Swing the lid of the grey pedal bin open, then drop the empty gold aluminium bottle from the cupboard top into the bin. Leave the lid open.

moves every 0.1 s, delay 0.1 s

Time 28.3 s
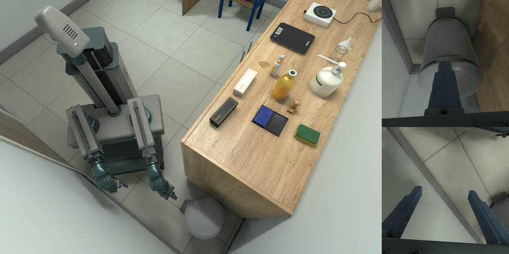C566 R384830295500600500597500526080e372768317 L472826279532593479553501585000e445768316

R500500500 L500500501
R500504500e500505500 L500504501e500505500
R499511500e500512500 L500511500e500512500
R499518500e500518500 L500518500e500518500
R500523500e500522500 L500523500e501522499
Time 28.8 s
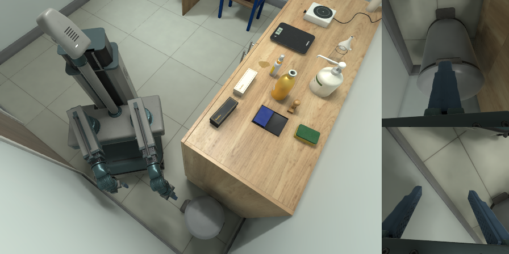C566 R384834295500600500597500526080e372770317 L472829279532593479553501585000e445770316

R500527500e501522500 L500527501e503522498
R500527501e500522500 L500527501e502522498
R500527501e500522500 L500526500e501522499
R500528500e500522500 L500526500e500522499
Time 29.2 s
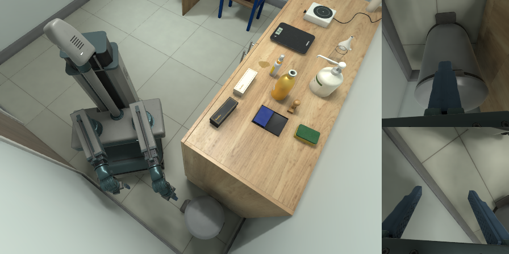C566 R384844295500600500597500526080e372780317 L472840280530593480553501585000e446780316

R500527500e500522500 L499525500e500522500
R500527500e500522500 L499525500e500522500
R500527500e500522500 L500525500e500522500
R500527500e500522500 L500526501e501522500
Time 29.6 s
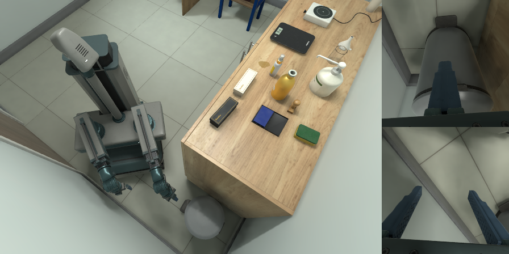C566 R384854295500600500597500526080e372790317 L472850279530593480553501585000e445790316

R499527501e500522500 L500526501e501522500
R499527501e500522500 L500525500e500522500
R500523500e500522500 L500521500e498522501
R500517500e501518499 L500515500e497518502
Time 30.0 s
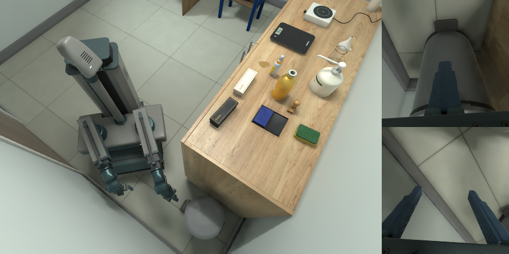C566 R384864295500600500597500526080e372800317 L472860279531593480553501585000e446800316

Le498509501
R500500500 L500500500
hold
hold
L515493493498500494500
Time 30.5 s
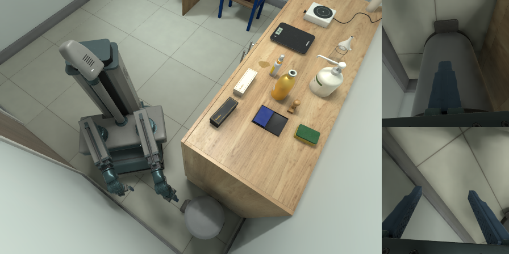C566 R384867295500600500597500526080e372805317 L472863279532593479553501585000e445805316

L529488485496500489500
L532485483494500487500
L527482486493500487500
L519479490491500486500
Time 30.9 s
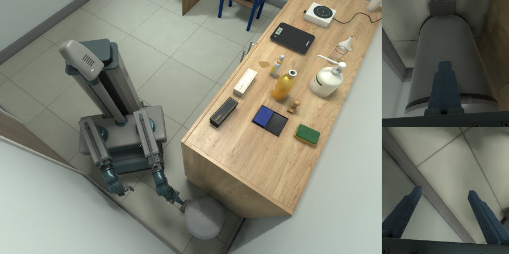C566 R384867295500600500597500526080e372805317 L480860275541588476553499585000e447805314

L511476494490500486500
L506473497490500485500
L505470497490499484500
L506468496490499484500
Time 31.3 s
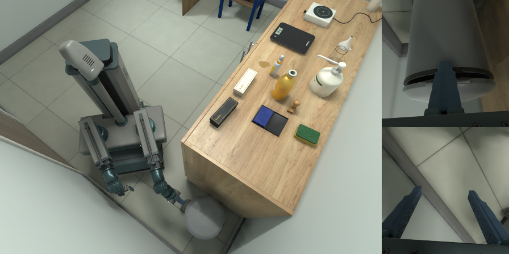C566 R384867295500600500597500526080e372805317 L487851271557574465553500585000e443805318

L507467496491499484500
L508466495491500484500
L510464493491500484500
L512462493492499484500
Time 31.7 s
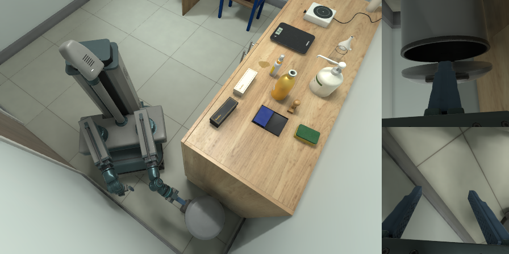C566 R384867295500600500597500526080e372805317 L490836269574550455552499585000e438805321

L514461492492499483500
L517461491493499483500
L519461489495499482500
L523461487497499482500
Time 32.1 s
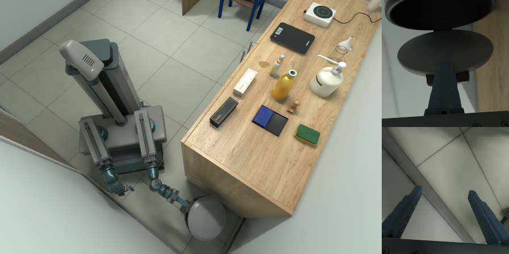C566 R384867295500600500597500526080e372805317 L495822266583528452551498586000e438805320

L526461485498499481500
L530462483500499481500
L533464481501499482500
L537467479501498483500
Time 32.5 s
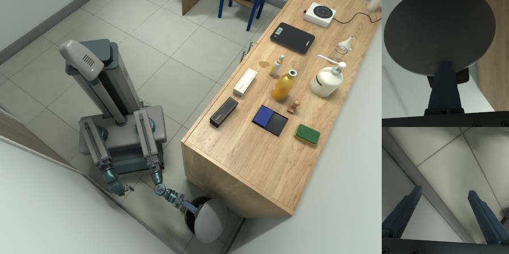C566 R384867295500600500597500526080e372805317 L507805258588500452547486587000e445805312

L539470478502498484500
L541474477503498486500
L541479476504499488500
L539485477503500491500
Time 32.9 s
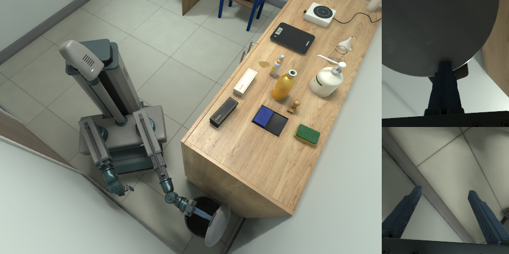C566 R384867295500600500597500526080e372805317 L524793248587481454540473588000e460805300

L536489479503500494500
L532493482502501496500
L527495485502501498500
L515497491501501499500
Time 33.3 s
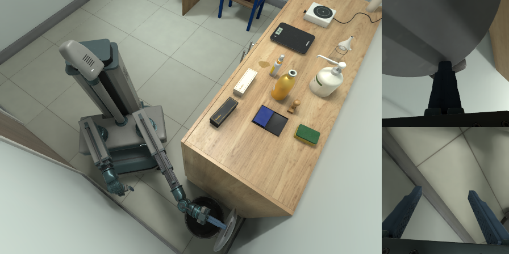C566 R384867295500600500597500526080e372805317 L540789238584474453538466586000e476805290

hold
L500498500
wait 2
R500496500 L500495500
R500492500e500493500 L500491500e500493499
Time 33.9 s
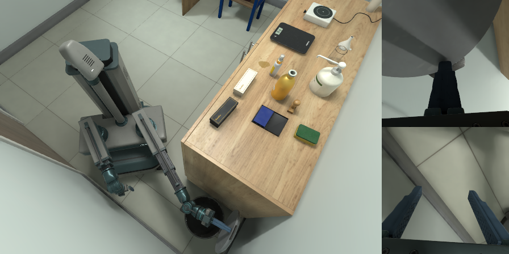C566 R384867295500600500597500526080e372805317 L544788236584474452538464585000e480805288

R500487501e500488500 L500485500e500488499
R500482501e500484500 L500481500e501484499
R499478500e500480500 L500476500e500480499
R499474500e500478500 L499473501e500478499
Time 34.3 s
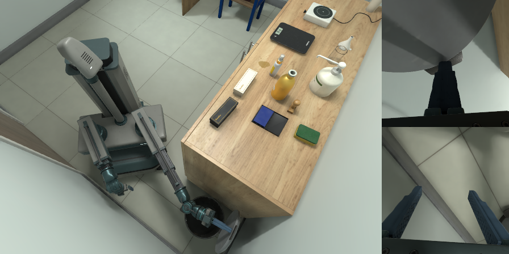C566 R384863295500600500597500526080e372800317 L544784236584474452538464585000e480800288

R500470500e500478500 L499470501e501478499
R500470500e501478500 L499471501e501478499
R500470500e500478500 L500472501e500478499
R500471501e500478500 L499473501e500478500
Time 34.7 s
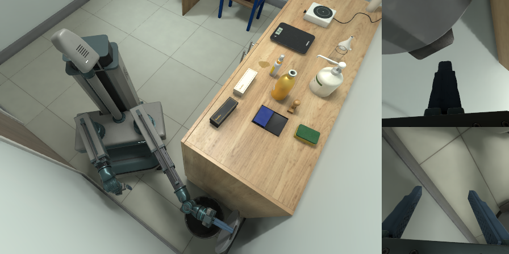C566 R384853295500600500597500526080e372790317 L544773236583472452538465586000e480790287

R500469501e500478500 L499473500e500478499
R500470500e500478500 L499473500e500478499
R499470500e500478500 L500473501e500478499
R499470500e500478500 L500474501e500478500
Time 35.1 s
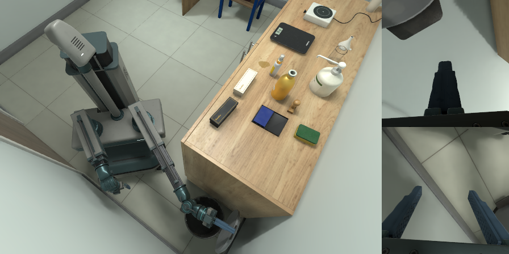C566 R384843295500600500597500526080e372780317 L544763235583472452537465586000e480780287

R500470500e500478500 L499474501e500478500
R500471500e501478500 L499474500e500478500
R500470501e500478500 L499473500e500478499
R500470501e500478500 L500474501e500478499
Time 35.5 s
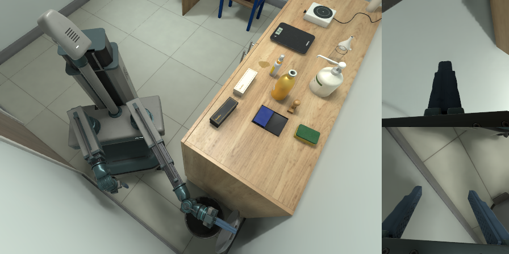C566 R384833295500600500597500526080e372770317 L544753236583472452537465586000e480770288

R500470501e500478500 L500473501e500478500
R499470500e500478500 L499473501e500478500
R499470500e500478500 L499473501e500478499
R500470500e500478500 L499474501e500478499
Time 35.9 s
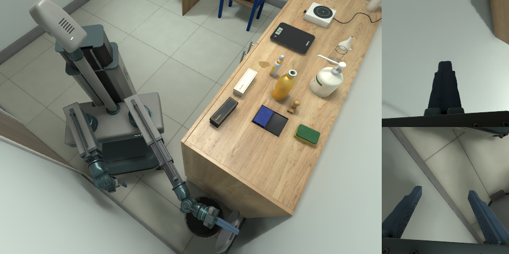C566 R384822295500600500597500526080e372760317 L544743236583472452537465586000e480760288

R500471501e501478500 L500474500e500478499
R500472501e500478500 L500475500e500478499
R499475500e500478500 L499478501e499478500
R499480500e500481499 L499483501e499481501
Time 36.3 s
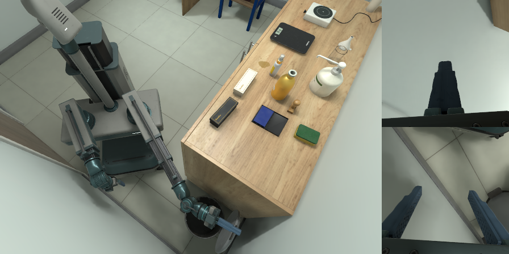C566 R384813295500600500597500526080e372750317 L544733235583472452538465586000e480750287

R500488500e500489500 L499488501e500489500
R500495501e501496500 Le500496499
hold
hold
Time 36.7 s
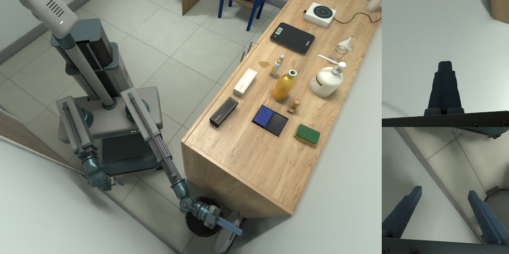C566 R384807295500600500597500526080e372744317 L544728236584474452538465585000e480744288

hold
R500498500 L500497500
R500495500 L500494500
R499491500e500492500 L500490501e500492500
R499486501e500487500 L499485501e500487500
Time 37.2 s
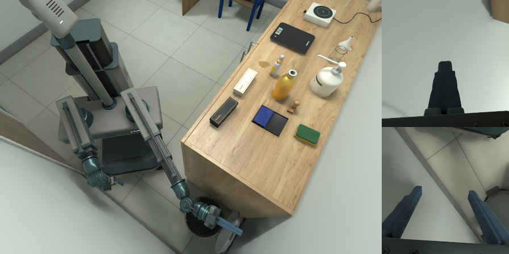C566 R384806295500600500597500526080e372744317 L544728235584474452538464585000e480744288

R500481501e500482500 L499480501e500482500
R500476500e501479500 L499475501e500479500
R500472500e500478499 L499472501e501478499
R499470501e500478500 L500470501e501478499
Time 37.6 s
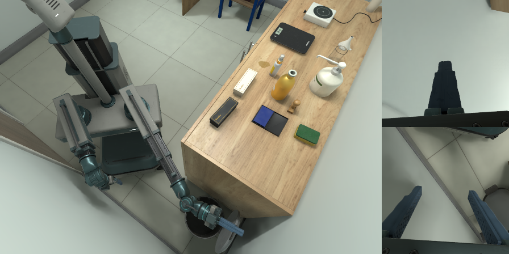C566 R384799295500600500597500526080e372736317 L544720235584473452538464585000e480736288

R499470501e500478500 L500471501e501478499
R500470500e500478500 L499472501e500478499
R500470500e501478499 L499473501e500478499
R500471501e500478500 L499474500e500478499
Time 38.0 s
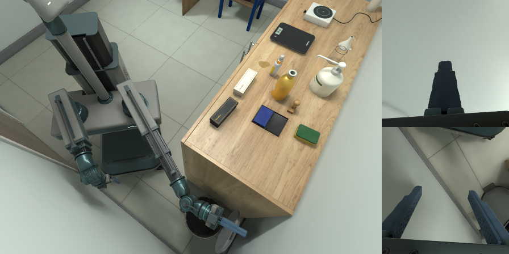C566 R384790295500600500597500526080e372726317 L544710236583472452537465586000e480726288

R499471501e500478500 L499474501e500478499
R499469500e500478500 L499473501e500478500
R499470500e500478500 L500473501e500478499
R500470501e501478500 L500473501e501478499
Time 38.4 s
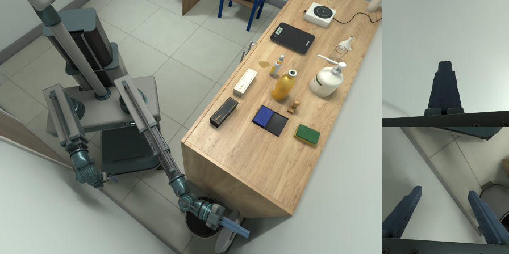C566 R384780295500600500597500526080e372716317 L544701236583472452537465586000e480716288

R500470501e501478500 L499474501e500478500
R500471501e500478500 L499474501e500478500
R499470500e500478500 L499474500e500478499
R499470500e500478500 L499473501e500478499
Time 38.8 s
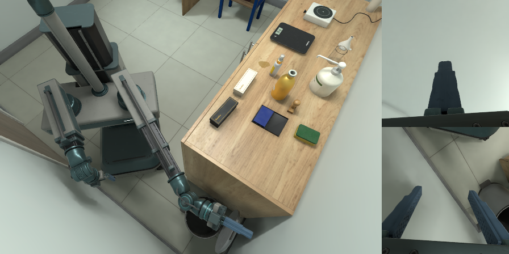C566 R384769295500600500597500526080e372706317 L544689236583472452537465586000e480706288

R499470501e500478500 L499473501e500478500
R500470501e501478500 L499473501e500478500
R500471501e501478500 L500474501e500478499
R500471500e500478500 L499474501e500478500
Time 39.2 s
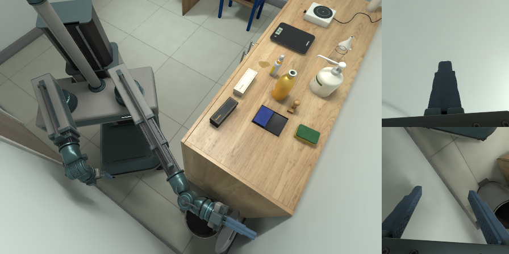C566 R384759295500600500597500526080e372696317 L544679235583472452537465586000e480696287

R499472500e500478500 L499476501e500478500
R499476501e500478500 L499479501e499478500
R499482501e500483500 L499484501e499483500
R500490501e501491500 L499490501e500491500
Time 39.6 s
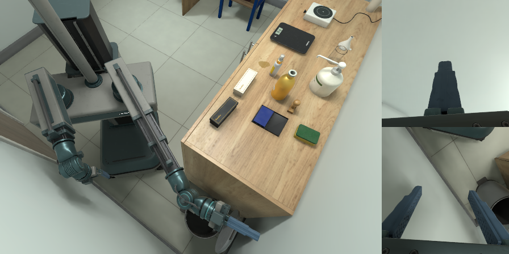C566 R384749295500600500597500526080e372686317 L544670236584473452538464585000e480686288

hold
hold
L502498504500499500540
L516497519498494500540
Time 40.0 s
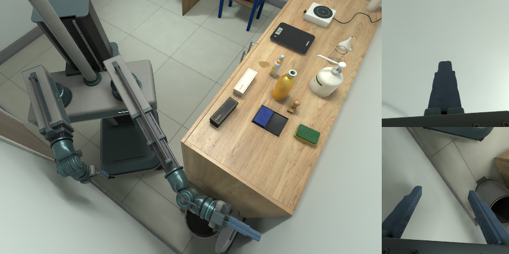C566 R384747295500600500597500526080e372684317 L544668236584474452538464585000e480684288

L531497535496490501540
L538497544495487502540
L537497547495487502540
L535498548495487501540
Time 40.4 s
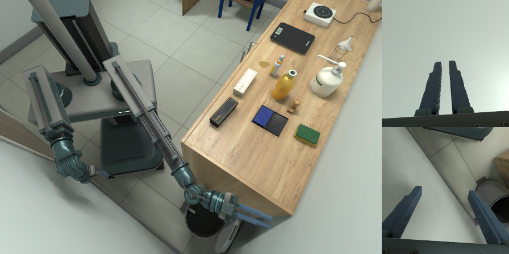C566 R384747295500600500597500526080e372684317 L553668245588473462530468590012e487684291

L533499549495486502536
L531499549495486502500
L529500550495487501500
L528500552495487501500
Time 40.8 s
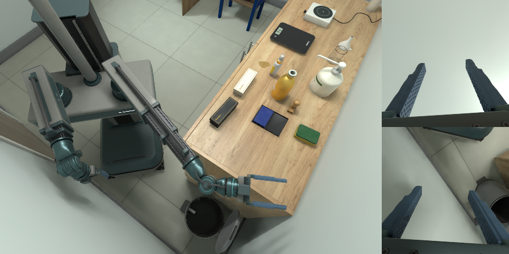C566 R384747295500600500597500526080e372684317 L571668268595473485509476597070e497684298

L526501552495486502500
L523502553495486502500
L522502554495486501500
L520502555496486501500
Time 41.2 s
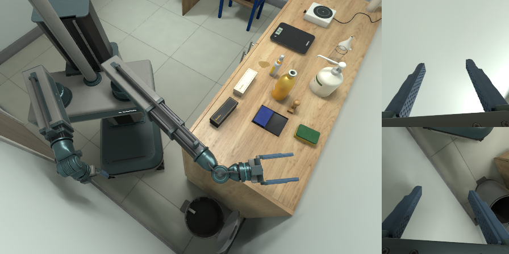C566 R384747295500600500597500526080e372684317 L583669290597475506490483598070e506684305

L518503555496486502500
L515504556495485501500
L514504556495485501500
L512504557496486501500
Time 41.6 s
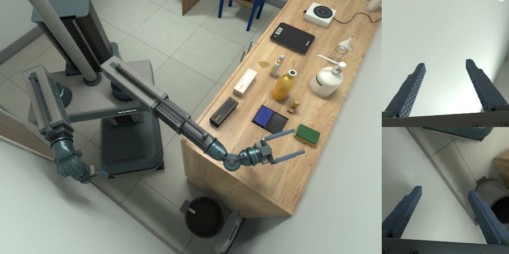C566 R384747295500600500597500526080e372684317 L592671314594478528470489595070e515684314

L510505557496486502500
L508506557495486502500
L507506557495486501500
L506505558496486501500
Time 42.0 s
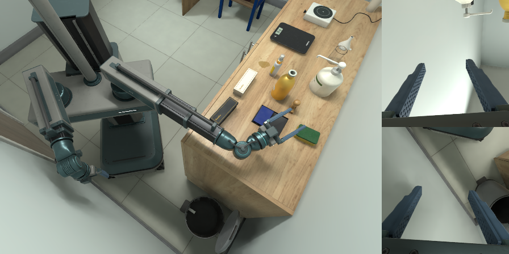C566 R384747295500600500597500526080e372684317 L598674338586483548451494587070e524684323

L505506557496486501500
L503507557496486502500
L501507557496486502500
L500506557496486501500
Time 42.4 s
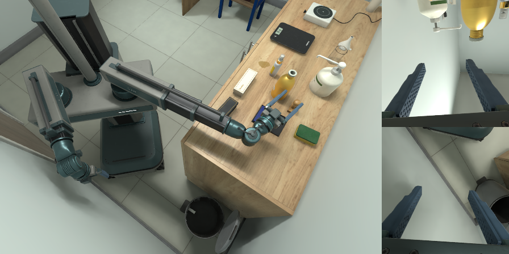C566 R384747295500600500597500526080e372684317 L601677363575488566434498575070e533684335

L499505553496487501500
L499503533497492501500
L499500511499497500500
hold
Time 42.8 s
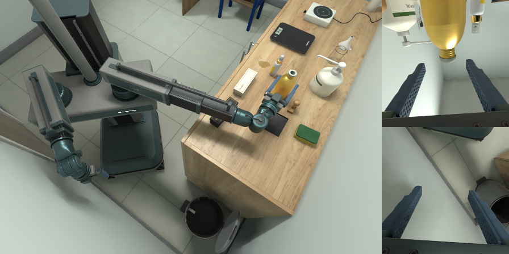C566 R385747295500600500597500526080e372684317 L602680384562493578422500563070e540684346

R499499500
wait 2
L498498500
L498498499
hold
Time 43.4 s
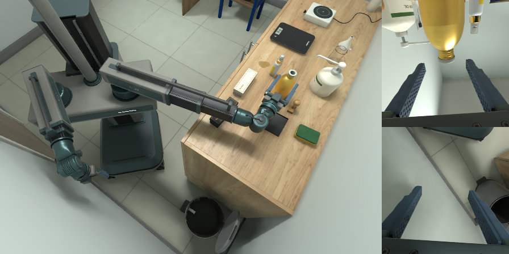C566 R384747295500600500597500526080e372684317 L602680384562493578422500562070e540684346

hold
hold
L505499512499496500500
L512501522499492501500
L515502525499491501500
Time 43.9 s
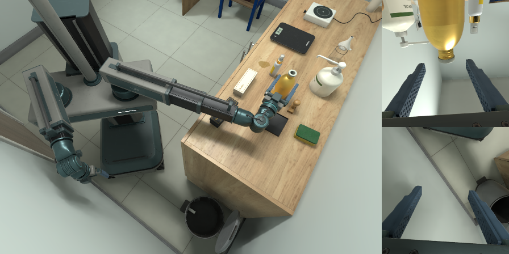C566 R384747295500600500597500526080e372684317 L602680384561493579421500562070e542684346

L512501524499491501500
L510501523499492500500
L508500519499493500500
L504499512
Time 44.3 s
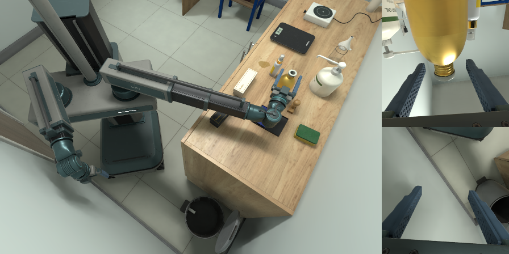C566 R384747295500600500597500526080e372684317 L608681395550495586414500550070e555684350

hold
hold
hold
L499499500500500500460
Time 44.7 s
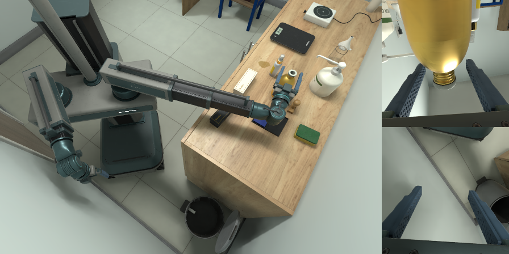C566 R384747295500600500597500526080e372684317 L610682399546495589411500546070e558684352

L499499500500500500460
L499498500500500500460
L499498501500500500462
hold
hold
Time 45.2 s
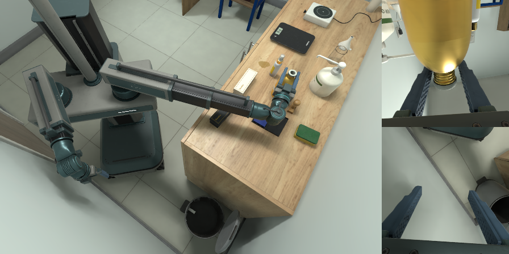C566 R384747295500600500597500526080e372684317 L610682399546496589411500546044e558684352

L499496500501500499500
L498487501505498498500
L498477501509497497496
L497473500511497496500
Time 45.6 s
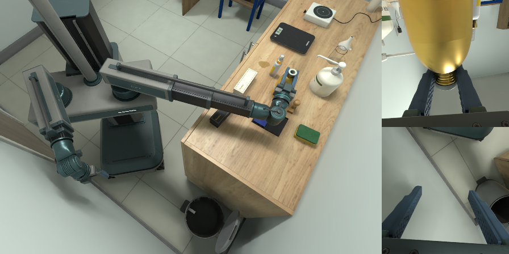C566 R384747295500600500597500526080e372684317 L610680399545492589411500545030e558684352

L497473500511497496500
L498482500507498497500
L498492500
hold
